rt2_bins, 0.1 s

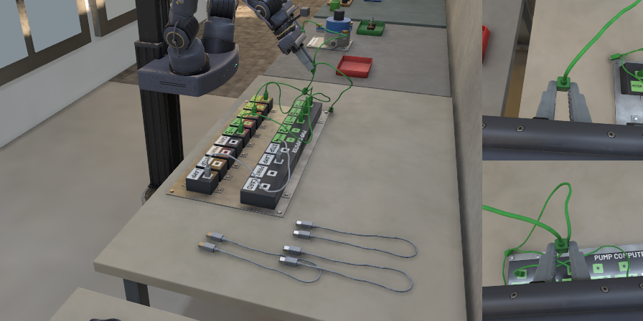R 584 -368 237, 64 0 -77, 0 -100 0, 16. L 464 -8 236, 64 0 -77, 0 -100 0, 15. Base. Camera 871 -1832 754, -29 81 -50, 94 33 0

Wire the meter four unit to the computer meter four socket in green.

0 128 128 128 128 128 128 255 128 128 128 128 128 128 254 128 128 128
